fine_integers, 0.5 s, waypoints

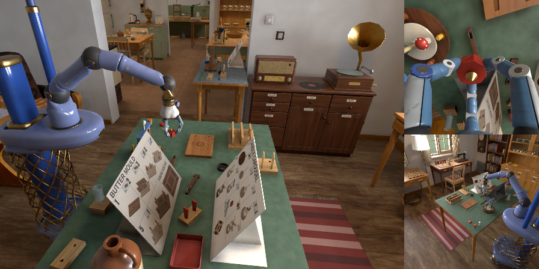R 632 -21 184, 2 0 -100, 71 -71 1, 40, tips 0 -28 147, 24 15 146, -25 15 146. Base. Camera 896 -1120 801, -8 87 -49, 99 10 1
63176,-2088,18418,28975,12043,287,4020,0,-2784,14656,2353,1456,14626,-2484,1453,14602,0,0,0

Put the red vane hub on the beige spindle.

50244,1759,23226,28873,12180,150,2555,0,-1647,14274,1155,492,14126,-1369,604,14175,2,-5,-1
